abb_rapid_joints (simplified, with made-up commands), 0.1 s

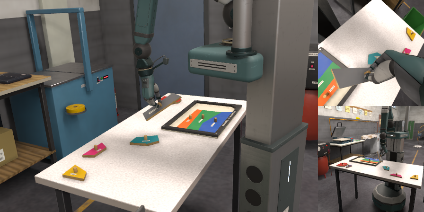R joints -25 46 122 18 -81, 373 115 951, 9 -61 -78, -29 73 -61, 1, tips 17 37 124, 16 60 126, 6 45 63. Torso joints 830. Base. Camera -569 985 1369, 70 -64 -32, -69 -72 -5
MoveAbsJ [-25.5,45.9,122.4,18.1,-81.3], v10, fine, tool0;
g_MoveTo 0.6;
Set_thumb [16.5,36.9,124.4];
Set_index [16.1,59.9,125.8];
Set_middle [6.4,45.1,62.7];
Set_torso [829.7];
Set_base [0.0,0.0,0.0];

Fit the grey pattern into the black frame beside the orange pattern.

MoveAbsJ [-20.8,48.8,117.8,28.0,-99.3], v400, fine, tool0;
g_MoveTo 0.3;
Set_thumb [18.0,47.7,120.8];
Set_index [17.5,49.2,122.4];
Set_middle [6.4,45.2,62.6];
Set_base [-0.2,0.0,0.0];
